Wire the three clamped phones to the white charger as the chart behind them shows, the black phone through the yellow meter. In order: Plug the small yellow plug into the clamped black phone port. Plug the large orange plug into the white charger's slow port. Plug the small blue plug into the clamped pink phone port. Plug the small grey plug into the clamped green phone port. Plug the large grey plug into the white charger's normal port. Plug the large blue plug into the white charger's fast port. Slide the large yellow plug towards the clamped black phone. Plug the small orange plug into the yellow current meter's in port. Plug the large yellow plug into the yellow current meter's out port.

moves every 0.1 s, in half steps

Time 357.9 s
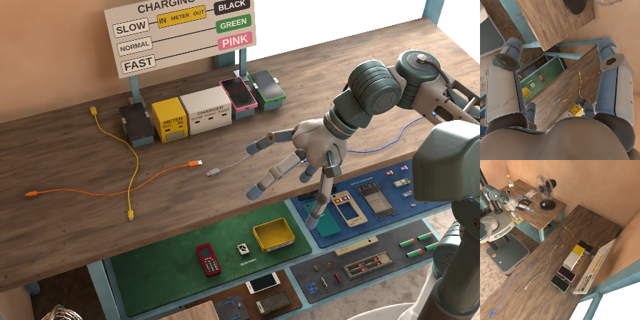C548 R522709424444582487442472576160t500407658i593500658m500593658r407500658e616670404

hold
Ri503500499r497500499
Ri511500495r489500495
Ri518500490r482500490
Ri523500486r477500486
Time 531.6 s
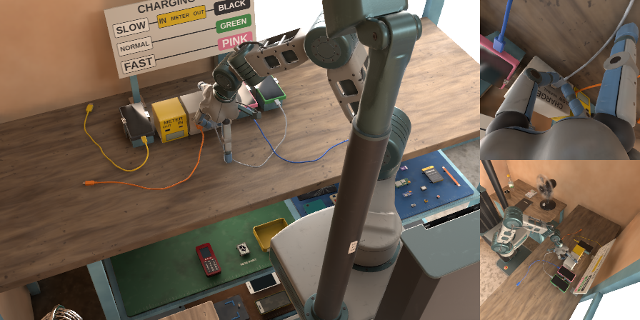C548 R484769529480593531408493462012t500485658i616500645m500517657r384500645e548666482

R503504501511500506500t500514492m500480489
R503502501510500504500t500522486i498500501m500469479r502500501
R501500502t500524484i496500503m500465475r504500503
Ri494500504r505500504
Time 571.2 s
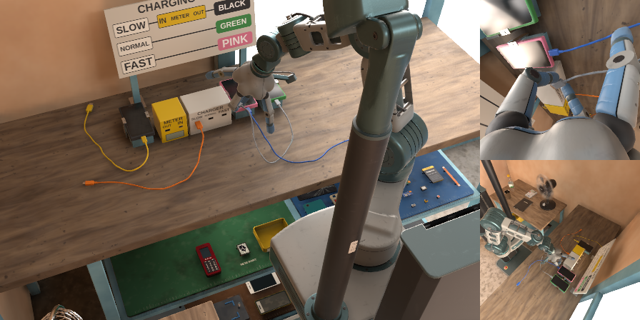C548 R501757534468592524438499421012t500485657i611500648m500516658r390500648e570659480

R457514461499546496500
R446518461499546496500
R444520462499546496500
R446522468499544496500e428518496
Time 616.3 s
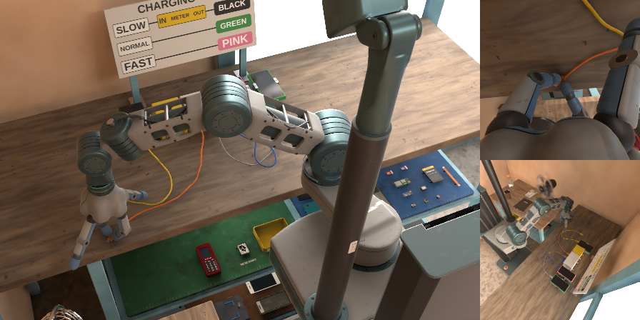C548 R425777443497600495585500448003t500490658i624500639m500513658r376500638e495689456

Rt500500499m500498500
Rt500505497i499500500m500492496r501500501
Ri498500501r502500502
Rt500506498i497500503m500492496
Ri497500503m500493496r503500502
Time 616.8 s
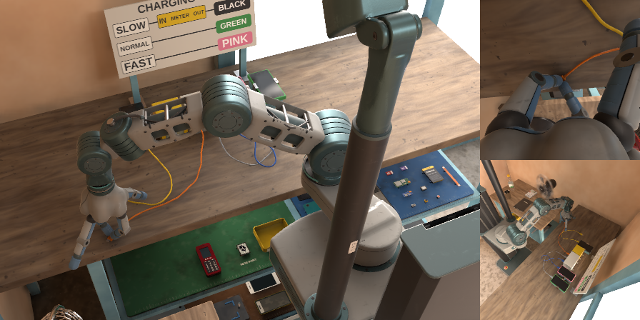C548 R425777443497600495585500448000t500494656i622500640m500509656r378500640e495689456

Rt500505498i497500503m500492496r502500502
Rt500505497i496500503m500491495r503500502
Rt500506496m500489494r505500504
Rt500507496i497500503
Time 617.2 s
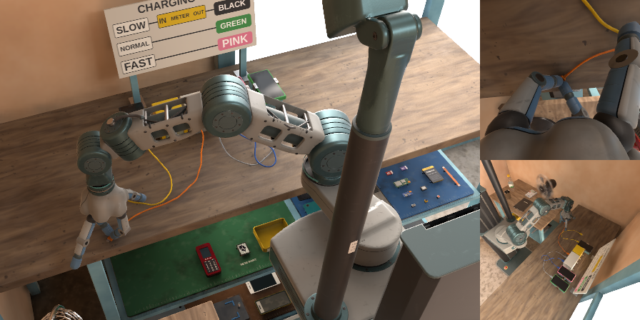C548 R425777443497600495585500448000t500494656i617500644m500509656r382500643e495689456

Ri496500503m500487493r505500504
Rt500508496m500486492
Rt500509495i499500501m500485491r503500502
Ri498500501r502500502
Rt500510494m500483490r502500501
Rt500511493i499500501m500482489r502500501
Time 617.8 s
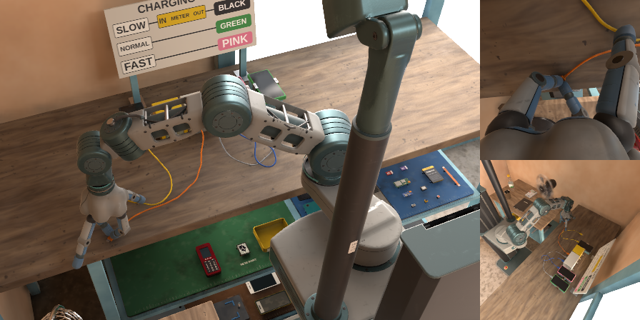C548 R425777443497600495585500448000t500494656i613500647m500508656r387500647e495689456

Rt500512493i498500502m500481488r501500500
Rt500512492i497500502m500480487r502500501
Rt500513492i501500499m500479486
Rt500514491m500478485r502500502
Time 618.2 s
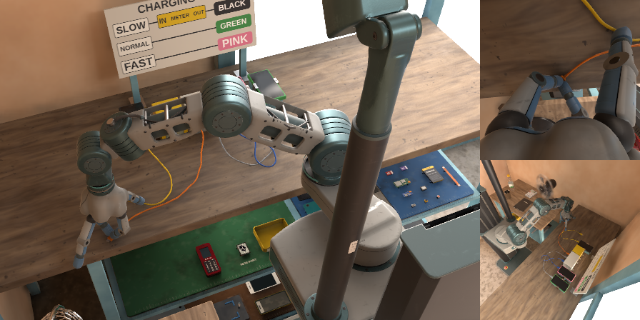C548 R425777443497600495585500448000t500495656i611500649m500508656r389500648e495689456

Ri499500500r502500502
Rt500515490i497500502m500476483r503500502
Rt500516490i495500503m500475483r502500501
Rt500516489i495500503m500474482
Rt500517489m500473481r502500501
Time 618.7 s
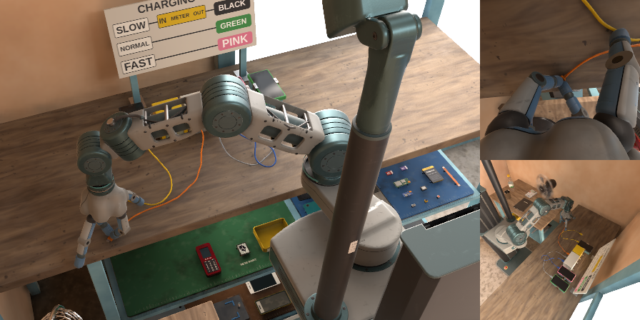C548 R425777443497600495585500448000t500495656i607500650m500508656r393500651e495689456

Rt500518488i497500502m500473480
Rm500472479r502500501
Rt500519487i498500501m500471478r502500501
R500498500t500520486i498500501m500470477r502500501
R501484502500502500500i498500501m500469476r502500501
R498468507498508501500t500521485i498500501m500468475r502500501
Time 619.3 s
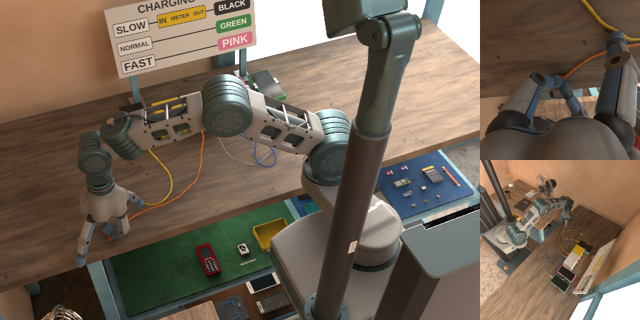C548 R425776443497600495585500447000t500495655i605500652m500508656r395500652e495688457

R495470521497522503500i498500501m500467473r503500502
R494482535497536503500t500522484i497500501
R493490542495544504500t500523483i497500501m500466471r503500501
R490490540495546504500i498500501m500465470r502500501
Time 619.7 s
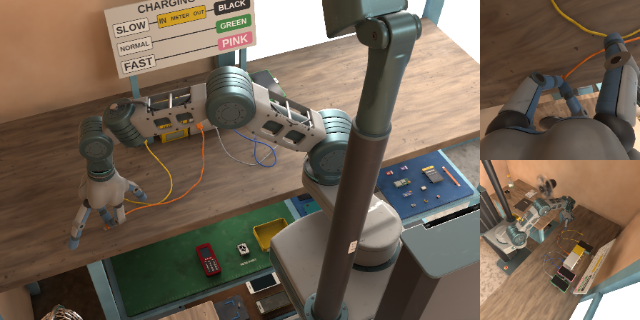C548 R424772449494600494571500430000t500495655i601500653m500508656r398500654e497686460

R491492542495546504500t500524482i498500501m500464469r502500501
R492492540495544504500t500525481i498500501m500463468r502500501
R495492541498544505500i498500501m500462467
R495492543498546505500t500526480i498500501m500462466r502500501
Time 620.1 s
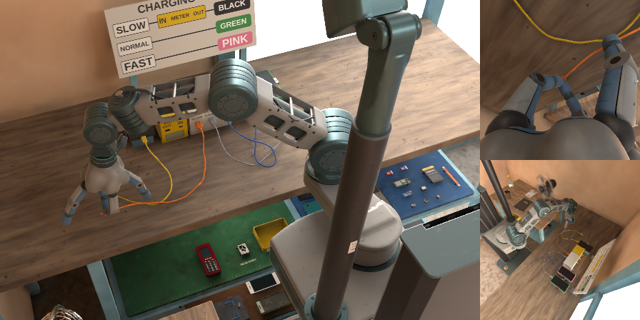C548 R422770458488599494545500411000t500495655i600500654m500508656r400500655e499685464

R497494542500546504500i498500501
R499494541499544503500r502500501
R500494539501544502500e510502509
R501494540501546502500i499500501
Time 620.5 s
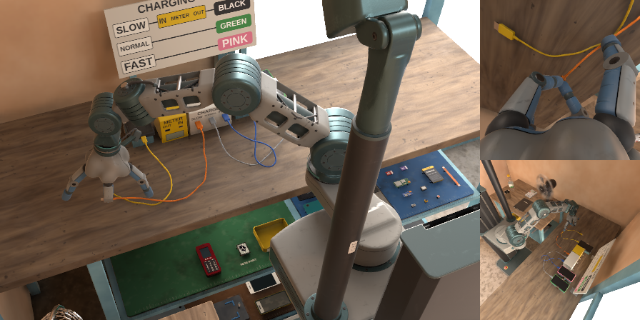C548 R421769466485599497513500401000t500495655i598500655m500508656r402500656e501684467

R501496540501546502500
R499498541500546500500
R497502542499544498500
R495504541499544496500
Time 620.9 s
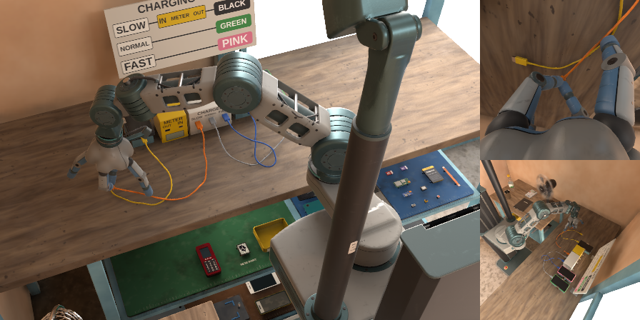C548 R421768475484599502480499402000t500495655i597500656m500508656r402500656e501684469

R492506540498544494500
R490508540500546494500
R482510542498546494500
R473512541497544493500
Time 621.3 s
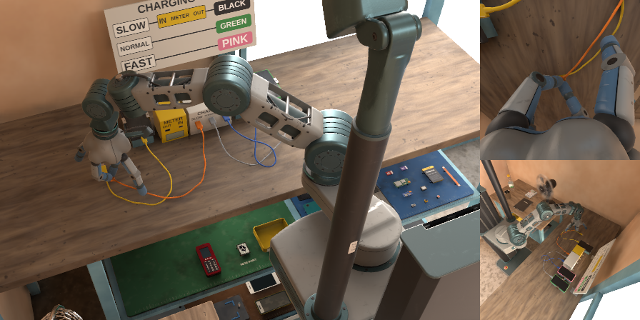C548 R419770484490599505449499414000t500495655i597500656m500508656r402500656e495688470

R458514540497540493500
R448514538497536493500
R452512532497528497500
R464510523497520499500
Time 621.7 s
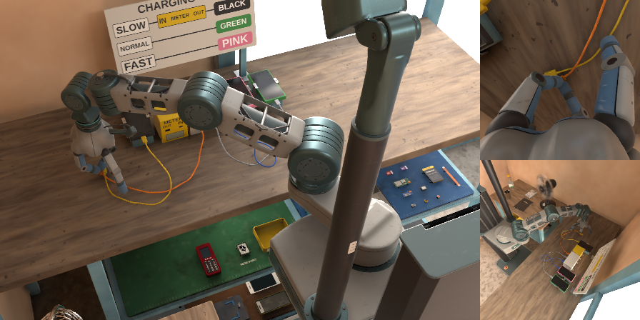C548 R410773491496600504429500430000t500495655i597500656m500508656r402500656e482699471

R482504514
R493502503
hold
hold
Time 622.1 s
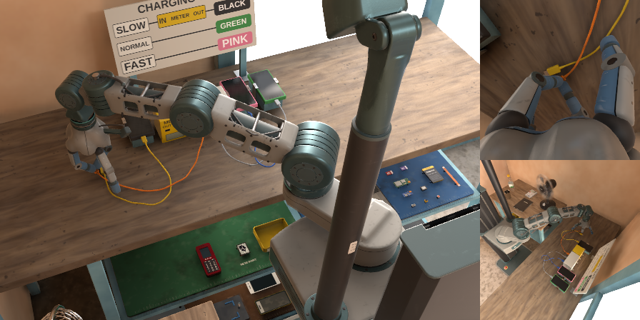C548 R408773493496600503426500433000t500495655i597500656m500508656r402500656e479703471

hold
R511500511500498500500
R521502522502496499500
R522506523502496499500
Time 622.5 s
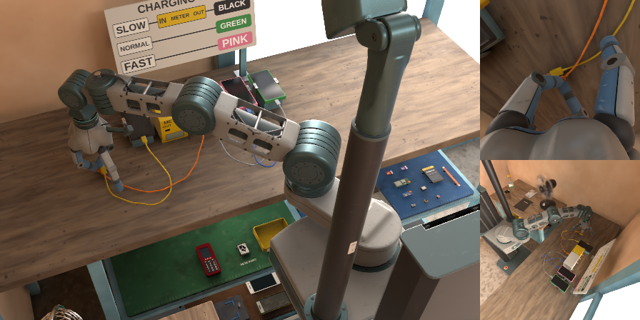C548 R409774495496600504427500432000t500495655i597500656m500508656r402500656e481702472

R513510512500496500500
R505510502
Rt500525481m500462467
Rt500517487i507500496m500472477r493500497
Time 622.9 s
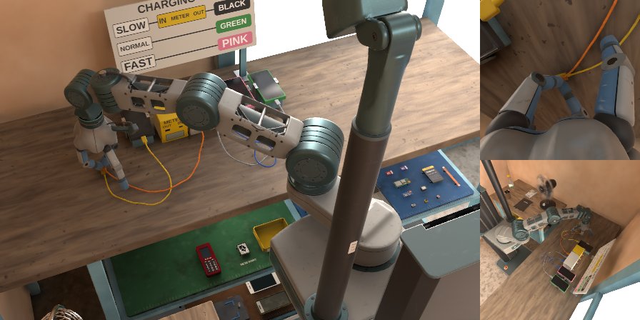C548 R411775497496600504428500430000t500495655i597500656m500508656r402500656e482701473

R499502498t500501497i517500490m500492494r482500490
R500502496t500488502i520500488m500508501r480500487
R500504496t500488502i515500490m500511502r482500487
R501506497i513500490m500510503r488500490
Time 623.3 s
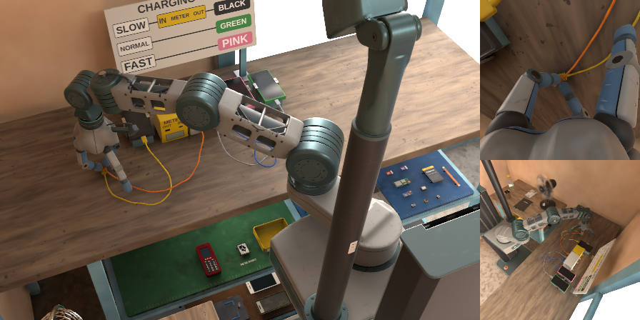C548 R411776496496600504428500430007t500486656i616500645m500512656r383500644e482701473

R500506500t500496501i508500493r494500494
R500504500r496500497
R500504500
hold
